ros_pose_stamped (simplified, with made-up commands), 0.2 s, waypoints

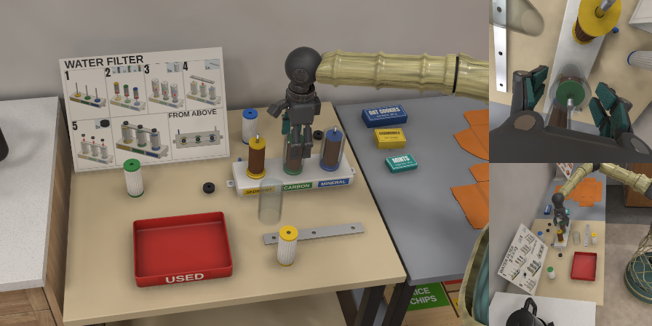R 717 -536 131, 0 0 -100, 75 -66 0, 84. Camera 135 426 1132, 44 -57 -70, -78 -63 2
pose: {position: {x: 0.7165, y: -0.5358, z: 0.1312}, orientation: {x: -0.911, y: -0.413, z: 0.002, w: 0.001}}
gripper: {position: 0.0835}

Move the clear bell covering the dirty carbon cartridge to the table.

pose: {position: {x: 0.7169, y: -0.5358, z: 0.1239}, orientation: {x: -0.911, y: -0.413, z: 0.002, w: 0.001}}
